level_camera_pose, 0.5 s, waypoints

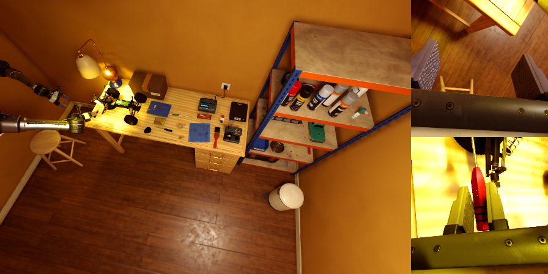R -955 1447 923, 50 53 69, 81 -57 -16, 18. L -1169 1354 979, 57 82 -1, 21 -16 -97, 94. Base. Camera 2287, 3 90 44, 100 -3 0
R261862481550553569581443484018 L208838495557582499521484403094 B500500500

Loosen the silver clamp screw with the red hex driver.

R260863481568535565553416490000
